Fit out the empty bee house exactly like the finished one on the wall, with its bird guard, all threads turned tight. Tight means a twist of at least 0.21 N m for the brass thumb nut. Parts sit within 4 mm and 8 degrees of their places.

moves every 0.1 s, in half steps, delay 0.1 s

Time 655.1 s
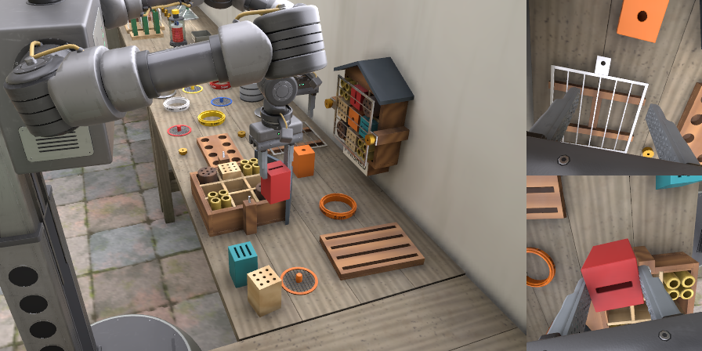C533 R506649493500600500409500458051e510554441 L527661585500600501404500470074e471566597

R469498603500510500500e476504599
R468502599502510501500
R470510593502508499500
R476522574501506498500
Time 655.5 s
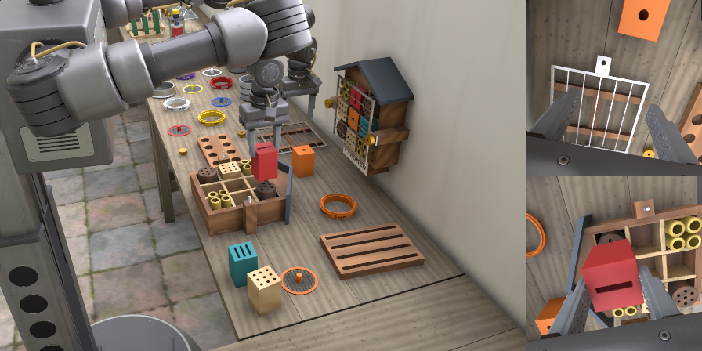C533 R500649515500600500407500464051e504557462 L527661586500600501404500470074e471566597

R487538544500504500500
R497548518
R499546502
R501536498
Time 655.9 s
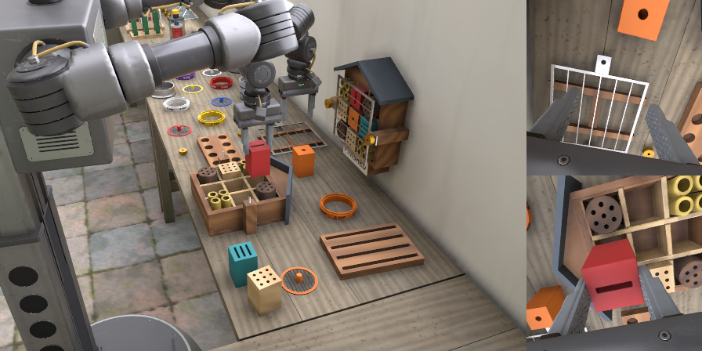C533 R497657524500600500406500466051e502564469 L527661586500600500404500470074e471566597

R500518500
hold
hold
hold
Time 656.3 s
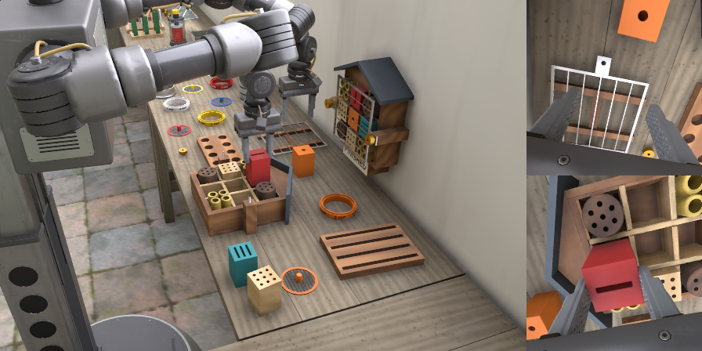C533 R497661524500600500406500466051e502566469 L527661586500600500404500470074e471566597

hold
hold
R499498498
R499498498
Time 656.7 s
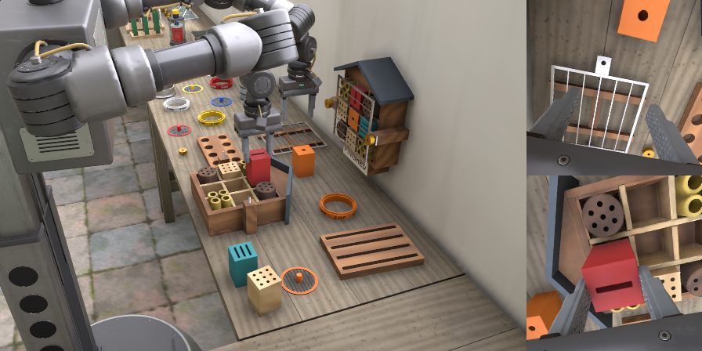C533 R497661524500600500406500466051e502566469 L527661585500600501404500470074e471566597

hold
hold
R501502498
R501504498
R500510500
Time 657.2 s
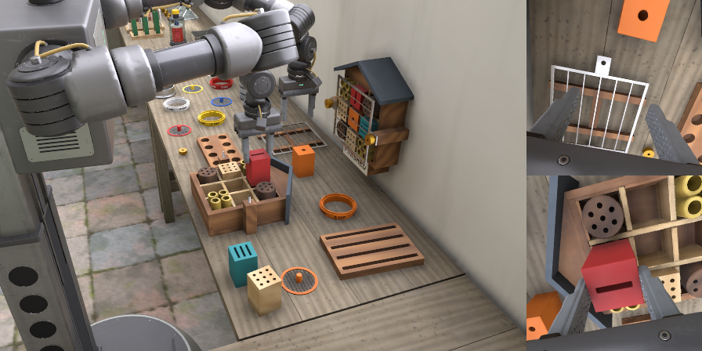C533 R497661523500600500406500466051e502566468 L527661586500600501404500470074e471566597

R500514500
R500524500
R500532500
R500544500
